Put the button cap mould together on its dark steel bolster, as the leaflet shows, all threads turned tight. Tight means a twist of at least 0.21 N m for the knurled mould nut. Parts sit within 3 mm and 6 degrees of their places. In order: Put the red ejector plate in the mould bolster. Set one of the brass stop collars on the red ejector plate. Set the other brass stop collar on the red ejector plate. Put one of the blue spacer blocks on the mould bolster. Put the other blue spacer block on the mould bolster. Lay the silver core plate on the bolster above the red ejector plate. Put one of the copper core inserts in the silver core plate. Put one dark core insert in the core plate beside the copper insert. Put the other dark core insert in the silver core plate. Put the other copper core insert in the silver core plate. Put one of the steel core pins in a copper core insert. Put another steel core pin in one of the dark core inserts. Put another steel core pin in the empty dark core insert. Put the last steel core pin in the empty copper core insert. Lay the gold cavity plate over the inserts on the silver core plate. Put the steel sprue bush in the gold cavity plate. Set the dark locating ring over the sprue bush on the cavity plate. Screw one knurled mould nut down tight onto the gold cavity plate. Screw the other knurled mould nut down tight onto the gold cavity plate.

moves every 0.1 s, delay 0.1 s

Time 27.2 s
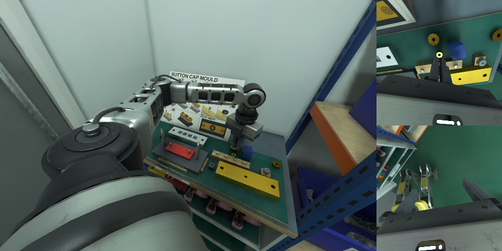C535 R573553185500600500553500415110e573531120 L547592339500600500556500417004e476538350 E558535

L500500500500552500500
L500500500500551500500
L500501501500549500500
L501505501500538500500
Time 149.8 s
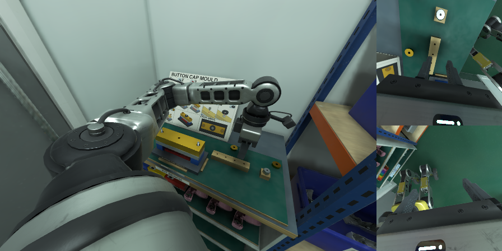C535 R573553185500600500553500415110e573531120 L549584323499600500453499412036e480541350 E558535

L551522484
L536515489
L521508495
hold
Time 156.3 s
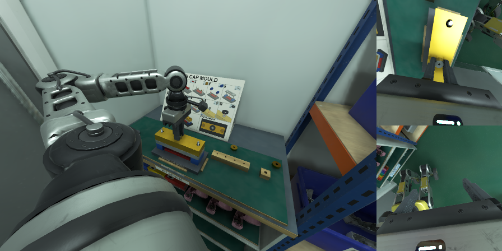C535 R573553185500600500553500415110e573531120 L491580342500600501453501412020e420531329 E558535

hold
L499501500499500500511
hold
hold
hold
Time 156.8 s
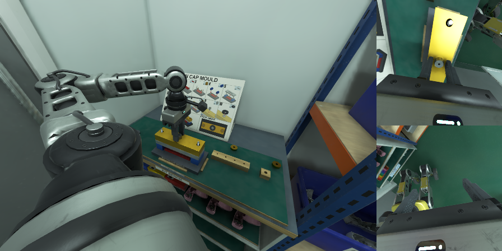C535 R573553185500600500553500415110e573531120 L491581342500600500453500412031e420531329 E558535

L501498500
L501489500
L498480501
L488483507e494503494
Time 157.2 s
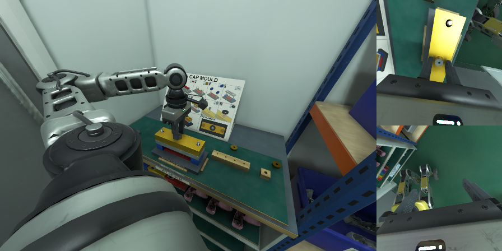C535 R573553185500600500553500415110e573531120 L491577342500600500453500412031e420531329 E558535

L476491514e486502485
L459498524e478501474
L446502532500500500531
L441509535
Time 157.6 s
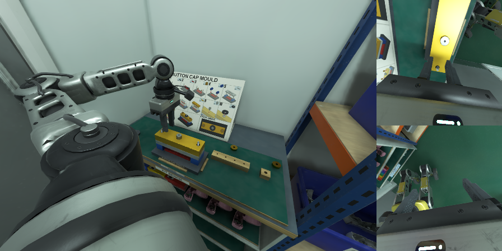C535 R573553185500600500553500415110e573531120 L478574350500600499453500412031e414532323 E558535

L441517535
L443525534501500501500e487501478
L444531533e493503487
L445533533e496504493
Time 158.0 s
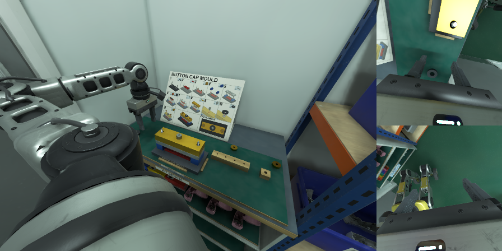C535 R573553185500600500553500415110e573531120 L453582364501600499453500412062e406531311 E558535

L447531532e500503500
L459524525e502505505
L473515517
L487507510
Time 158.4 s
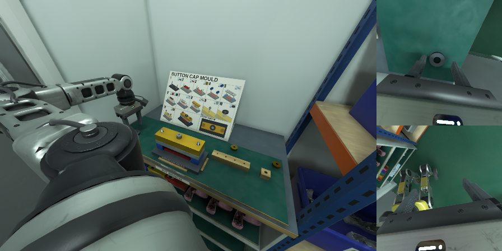C535 R573553185500600500553500415110e573531120 L433594376500600499453500412062e406533309 E558535

hold
hold
hold
L500510500
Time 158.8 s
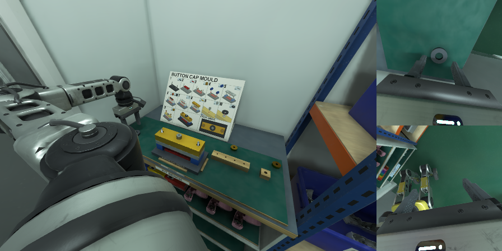C535 R573553185500600500553500415110e573531120 L431595378500600500453500412062e406534310 E558535

L501519500
L501521500
L500518501
L500512500
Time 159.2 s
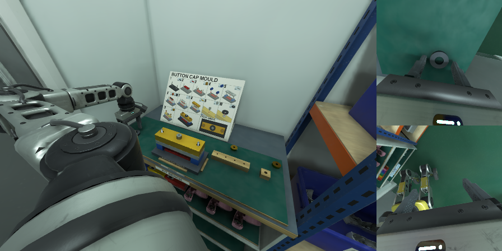C535 R573553185500600500553500415110e573531120 L431602378500600500453500412062e406534311 E558535

L500507500
L500503500
hold
hold
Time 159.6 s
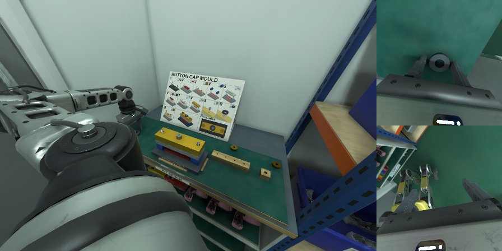C535 R573553185500600500553500415110e573531120 L431605378500600500453500412062e407535312 E558535

L500500500500500500460
L500500500500500500460
L500500500500500500460
L500500500500500500490
L500500500500500500490
L500500500500500500490
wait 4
L500489500
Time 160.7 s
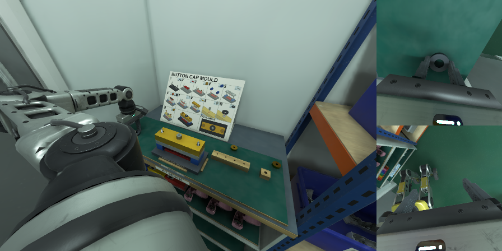C535 R573553185500600500553500415110e573531120 L431605378500600500453500412044e407535312 E558535

L500475499
L502458498
L507446496e499493498
L519444489e499493497
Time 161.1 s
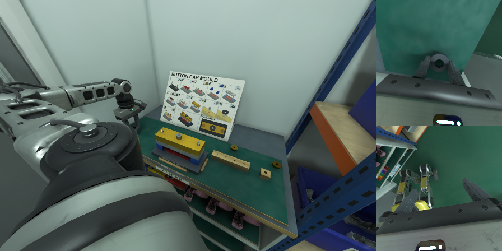C535 R573553185500600500553500415110e573531120 L431595378500600500453500412044e406533310 E558535

L532452481e500493499
L543468474e500497500
L551483470e502499504
L555494468e505499509
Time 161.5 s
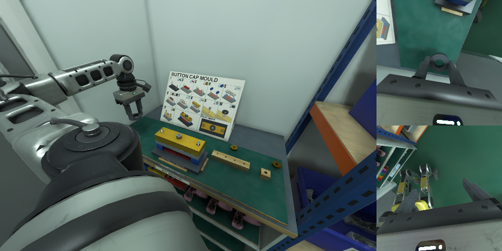C535 R573553185500600500553500415110e573531120 L443575370500600501453500412044e406530309 E558535

L556499466e508500514
L557500466e512501520
L557501467e516503526
L556501467
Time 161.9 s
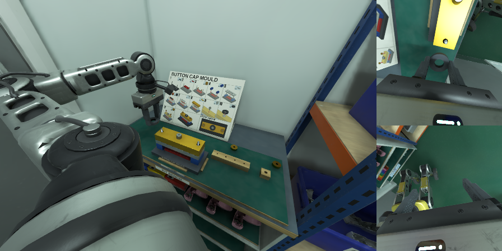C535 R573553185500600500553500415110e573530120 L467572356499600501453500412044e409530315 E558535

L553501469
L540504476
L526506484
L513504492
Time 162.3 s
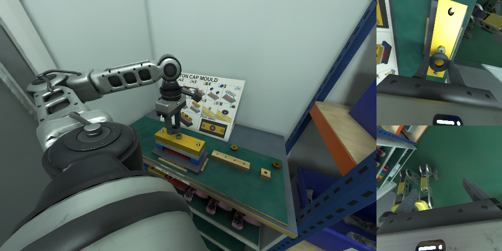C535 R573553185500600500553500415110e573531120 L487574344499600501453500412044e418531327 E558535

hold
hold
hold
L500502500
L501504500
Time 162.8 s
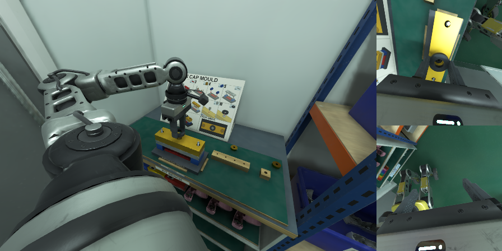C535 R573553185500600500553500415110e573531120 L491575341500600500453500412044e421531329 E558535

L501504500
L500504500
L500505500
L500506500
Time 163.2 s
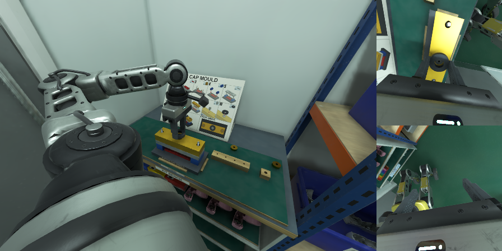C535 R573553185500600500553500415110e573531120 L491577342500600500453500412044e421531329 E558535

L500508500
L500510500
hold
L500502500
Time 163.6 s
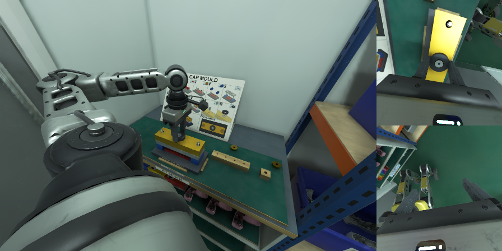C535 R573553185500600500553500415110e573531120 L491580342500600500453500412044e420531329 E558535

hold
hold
L500501500500500500513
hold
hold
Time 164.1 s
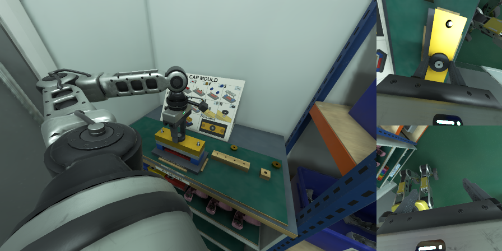C535 R573553185500600500553500415110e573531120 L491581342500600500453500412057e420531329 E558535

hold
L500493500
L500483500
L506479499
